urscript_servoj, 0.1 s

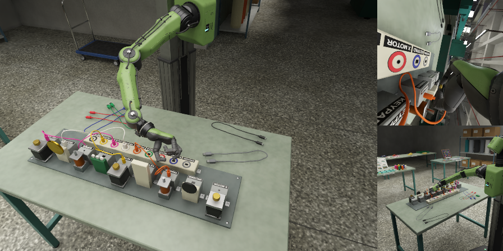R joints -22 74 58 36 2, 447 -679 115, 71 -52 -47, 60 80 3, 11, tips 17 28 106, 17 66 108, 7 43 74, -10 40 66. Torso joints 702. Base. Camera 871 -1071 796, -48 58 -66, 77 64 -1
servoj([-0.3902, 1.2953, 1.0105, 0.6314, 0.0300])
rq_move(226)
set_thumb([0.017, 0.028, 0.106])
set_index([0.017, 0.066, 0.108])
set_middle([0.007, 0.043, 0.074])
set_ring([-0.010, 0.040, 0.066])
set_torso([0.702])
set_base([0.000, 0.000, 0.0000])

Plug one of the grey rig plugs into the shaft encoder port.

servoj([-0.4365, 1.3434, 0.9798, 0.7697, 0.0825])
rq_move(224)
set_ring([-0.010, 0.040, 0.065])
set_torso([0.705])
set_base([0.000, 0.000, -0.0003])
